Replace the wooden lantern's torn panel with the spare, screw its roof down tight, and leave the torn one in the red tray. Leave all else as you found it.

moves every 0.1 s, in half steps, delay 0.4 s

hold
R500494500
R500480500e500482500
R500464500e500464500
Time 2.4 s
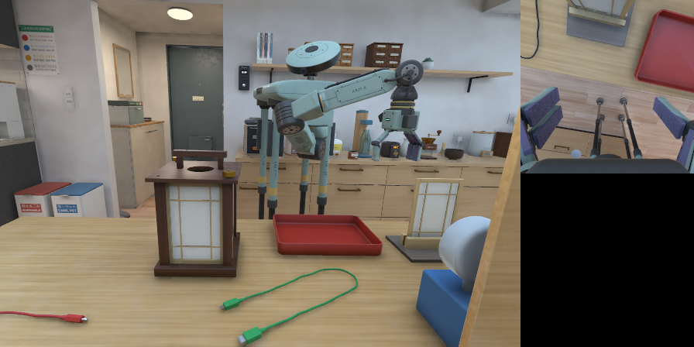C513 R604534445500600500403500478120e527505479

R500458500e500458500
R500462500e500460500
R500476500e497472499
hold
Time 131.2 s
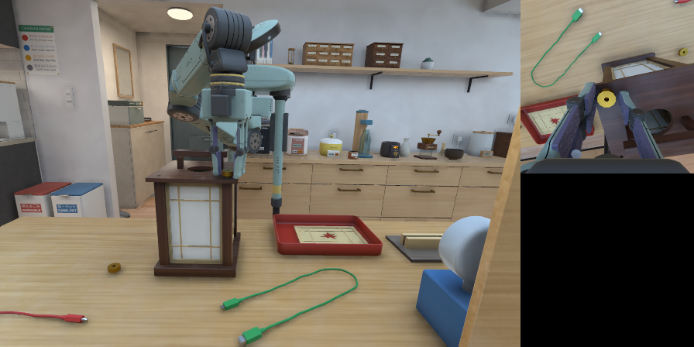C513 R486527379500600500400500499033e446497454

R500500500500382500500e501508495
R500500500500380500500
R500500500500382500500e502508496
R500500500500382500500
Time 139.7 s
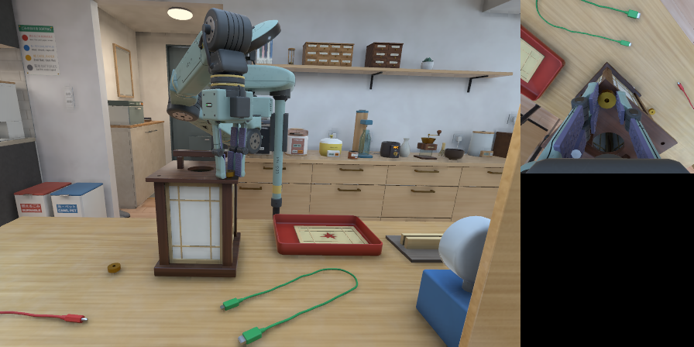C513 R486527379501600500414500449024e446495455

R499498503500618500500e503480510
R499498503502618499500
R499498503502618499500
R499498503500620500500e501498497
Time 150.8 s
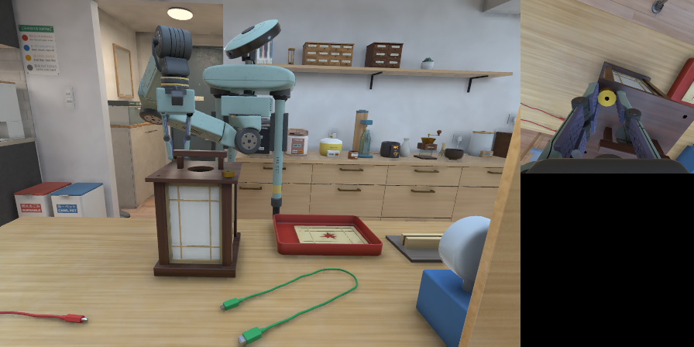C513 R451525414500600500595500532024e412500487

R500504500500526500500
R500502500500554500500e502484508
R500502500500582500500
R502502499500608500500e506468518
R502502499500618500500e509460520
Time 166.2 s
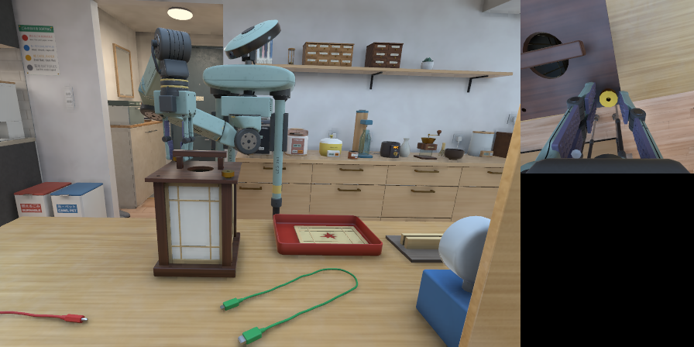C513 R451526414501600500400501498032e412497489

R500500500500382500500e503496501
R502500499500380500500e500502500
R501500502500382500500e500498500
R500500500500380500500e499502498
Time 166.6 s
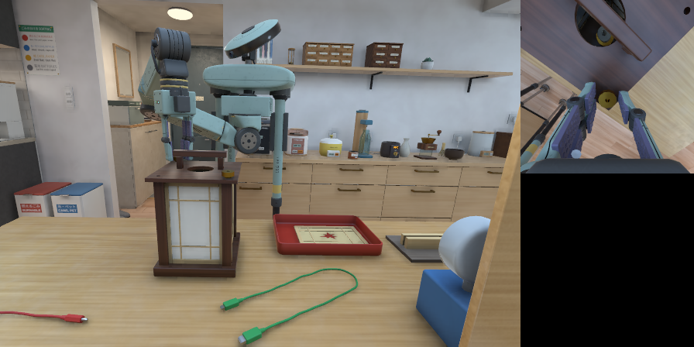C513 R451526414501600500440500420032e412497489

R500500500500380500500e501496502
R500502500500382500500e500502500
R500500500500382500500e501498502
R500500500500386500500e500500500
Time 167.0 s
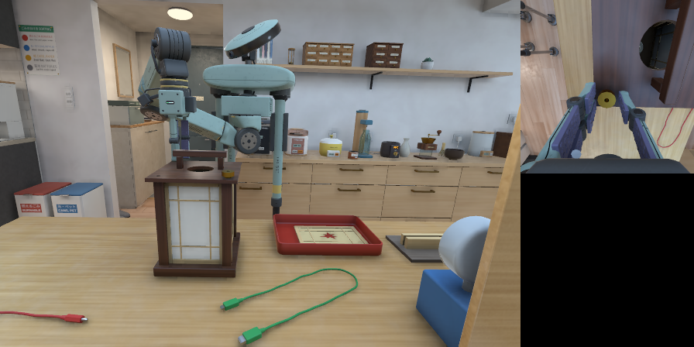C513 R451526414500600501525501403032e412497489

R500500500500400500500
R501500502500428500500e496518493
R502500499500460500500
R500500500500486500500
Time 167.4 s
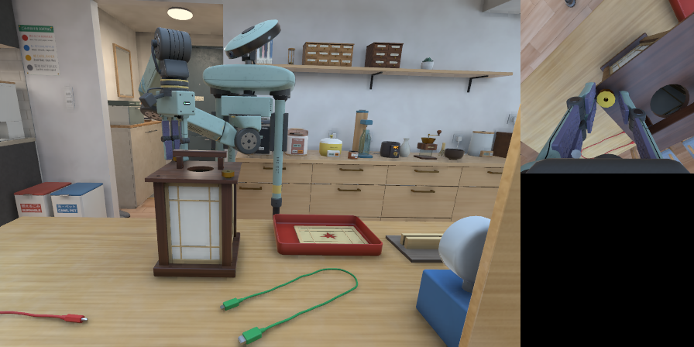C513 R451527414500600501591501458032e413497489

hold
hold
hold
hold
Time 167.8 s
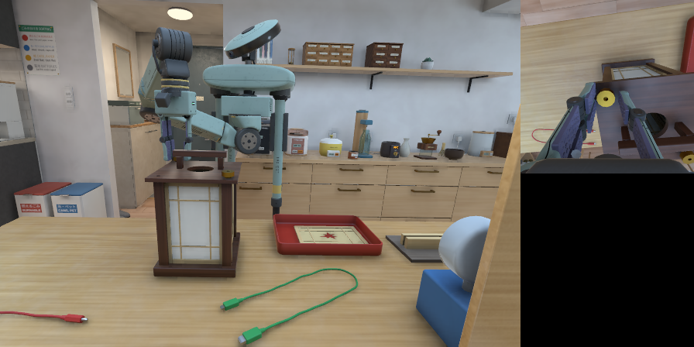C513 R451527414500600501600500491032e412500487

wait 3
R500502500500528500486
R500502500500560500500e502482511
R500500500500588500500
R500498500500606500500e508466518
R502498499500616500500
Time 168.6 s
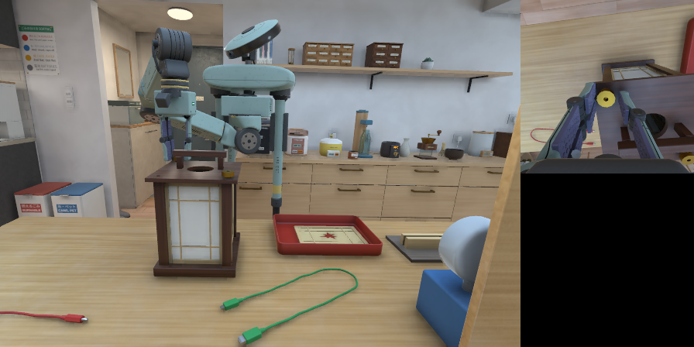C513 R451527414500600501599500489032e412499487

R502498499500620500500e512458521
R502498499498620501493e509468516
R502500499498620501504
R501500497500620500500e500500500
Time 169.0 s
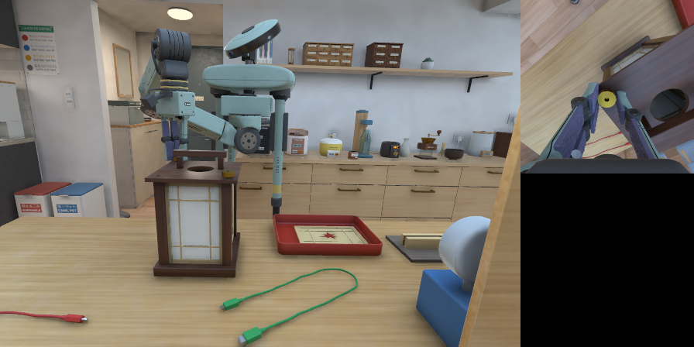C513 R451527414500600501569501428024e414493491

R501498497500620500500
R502498499500620500500e497506499
R502500499500620500500e497506499
R502500499499620498500e498504501
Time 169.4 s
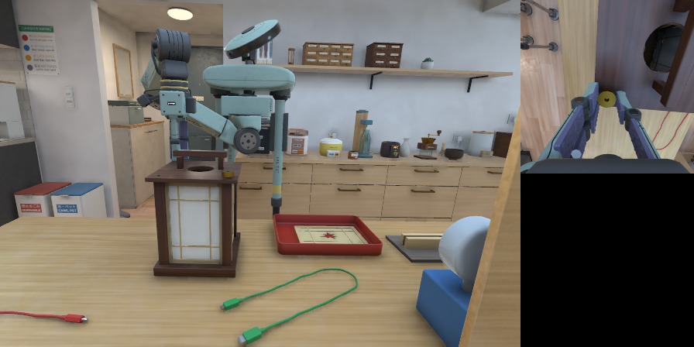C513 R451527414500600500487500401024e415489493

R501500497498618501500e498504501
R501500497498620501500
R502498499500622500500e499502498
R502500499500618500500
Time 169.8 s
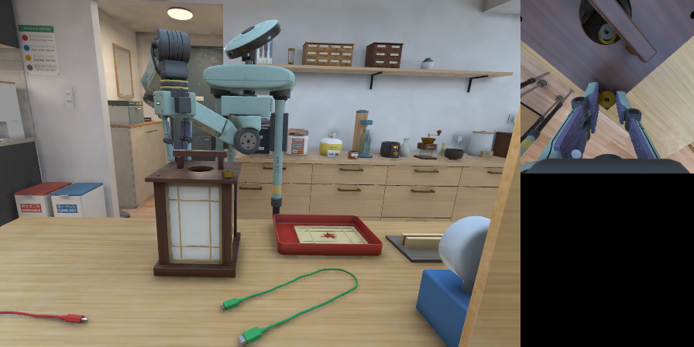C513 R451527414500600500415501448024e415489493

R502500499500618500500e499504498
R501500497498622501500e496508498
R501498497498620501500e499502498
R501500497498618501500e499502498
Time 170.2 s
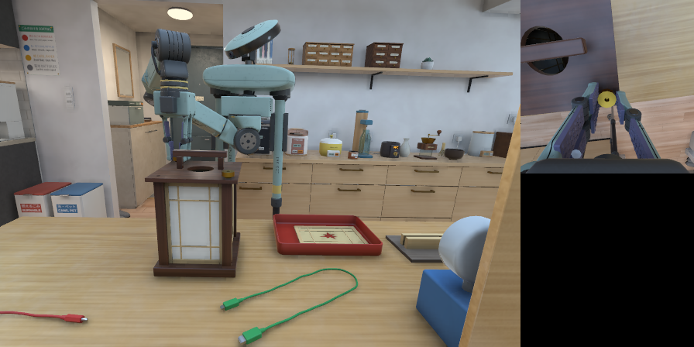C513 R451527414500600500406500534024e415488494

R502500499499618498500
R502498499499620498500e503496501
R502498499500618500500
R502498499500598500500
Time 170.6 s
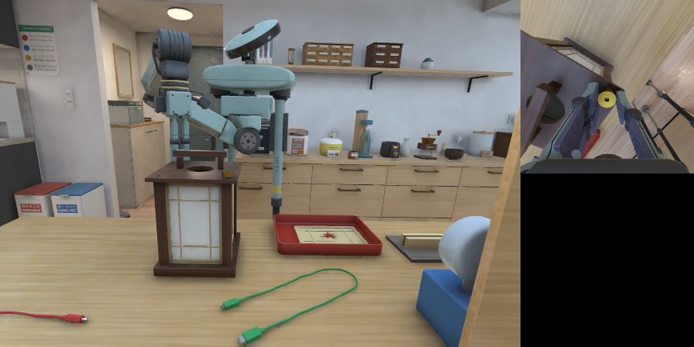C513 R451527414499600500468500595024e414489493

R502500499500566500510
R502498499500504500509
R502498499500444500500
R502498499498406501500
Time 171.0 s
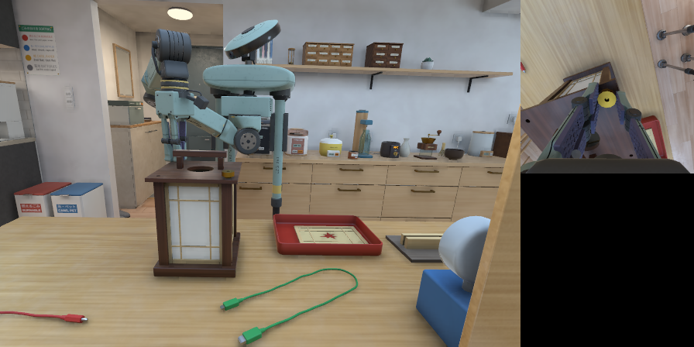C513 R451527414500600500551500586024e416487494

R502500499500386500500e485540483
R500500500500378500500
R500500500500382500500e488538484
R500500500500382500500e494522490
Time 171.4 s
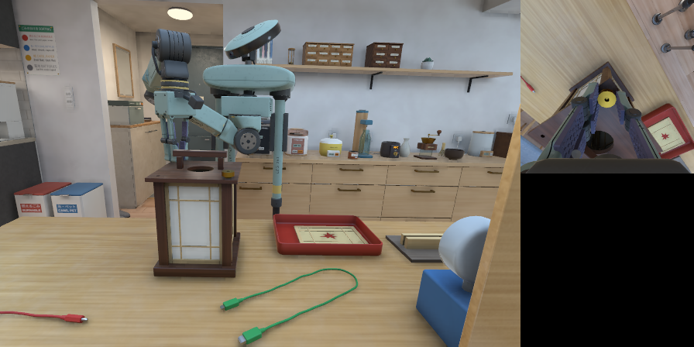C513 R451527414499600500544500590024e414490493

R499500498500380500500e500506496
R499500498500380500500e500502500
R500500500500380500500e500500500
R500500500500382500500e500498500
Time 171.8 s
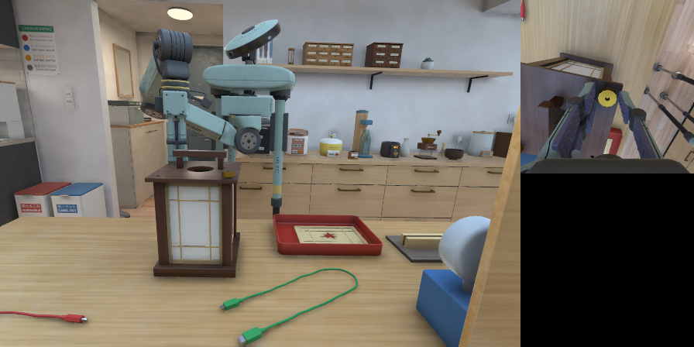C513 R451527414500600499457500590033e412497489

R498500501500382500500e500500500
R500500500500380500500e502500499
R500500500500382500500e502498499
R500500500500380500500e502498499
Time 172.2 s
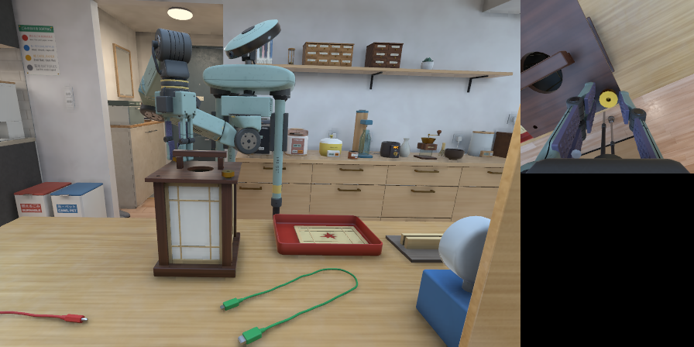C513 R451527414500600499403501523033e412498489

R500500500500382500500e501500497
R500500500498380501500e501500497
R500500500498382501500e500498500
R500500500500382500500e502498499
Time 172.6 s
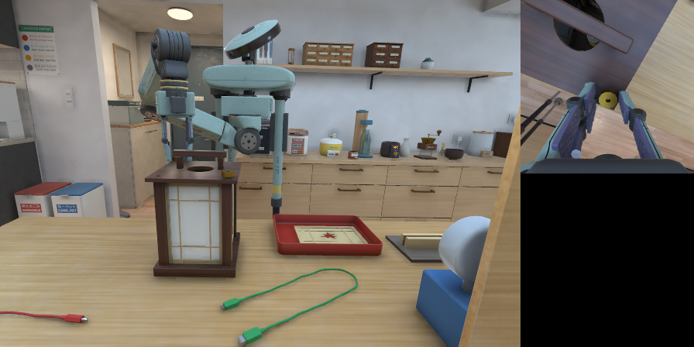C513 R451527414501600500421501439033e412497489

R502500499500384500500e502498499
R502500499500382500500e502498499
R500500500500378500500e500498500
R500500500500382500500e500500500
